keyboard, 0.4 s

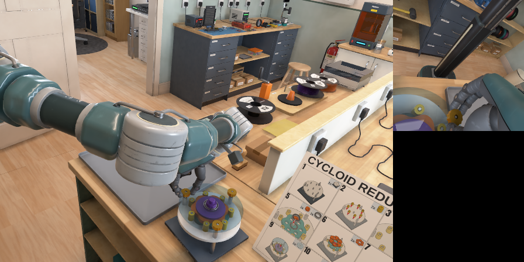R 34 539 591, 1 100 -2, -99 1 -16, 18, tips 15 30 124, 23 62 125, 6 62 125, -10 42 56, -22 42 51. Base. Camera 659, 6 51 86, 99 -12 0

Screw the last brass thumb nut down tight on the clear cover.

> a1 f1 w1 e50 x15
